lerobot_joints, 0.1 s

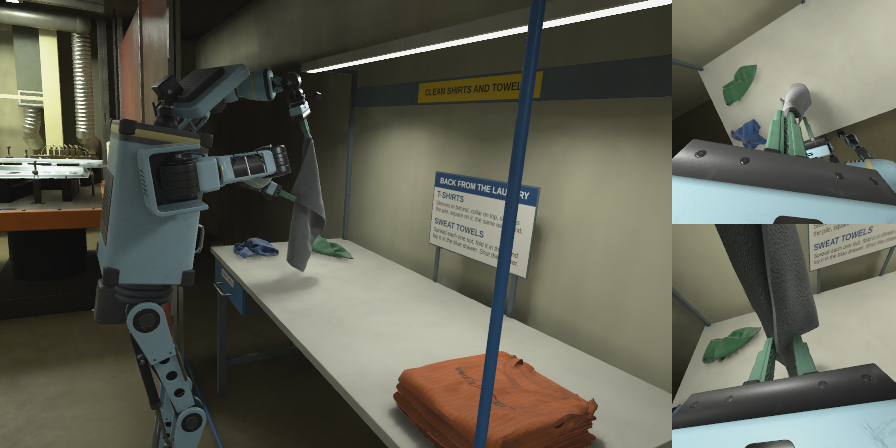R joints 106 -16 -104 81 -143 92 108, 512 149 1132, 90 -8 -42, -10 -100 -1, 24. L joints 148 10 -129 58 -48 81 173, 565 136 1380, 37 0 -93, -62 -75 -25, 3. Torso joints 516. Base. Camera -255 -1517 1404, 50 84 -20, 87 -50 6
{"right_j1.pos": 105.6, "right_j2.pos": -15.9, "right_j3.pos": -104.4, "right_j4.pos": 80.5, "right_j5.pos": -143.0, "right_j6.pos": 92.0, "right_j7.pos": 108.2, "right_grip.pos": 22, "left_j1.pos": 148.4, "left_j2.pos": 10.5, "left_j3.pos": -129.1, "left_j4.pos": 58.4, "left_j5.pos": -48.1, "left_j6.pos": 80.9, "left_j7.pos": 172.6, "left_grip.pos": 3, "t1.pos": 516.3, "forward.pos": 0.0, "left.pos": 0.0, "turn_left.pos": 0.0}

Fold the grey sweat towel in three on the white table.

{"right_j1.pos": 105.6, "right_j2.pos": -15.9, "right_j3.pos": -104.4, "right_j4.pos": 80.5, "right_j5.pos": -143.0, "right_j6.pos": 92.0, "right_j7.pos": 108.2, "right_grip.pos": 22, "left_j1.pos": 148.4, "left_j2.pos": 10.5, "left_j3.pos": -129.1, "left_j4.pos": 58.4, "left_j5.pos": -48.1, "left_j6.pos": 80.9, "left_j7.pos": 172.7, "left_grip.pos": 2, "t1.pos": 516.3, "forward.pos": 0.1, "left.pos": 0.0, "turn_left.pos": 0.0}
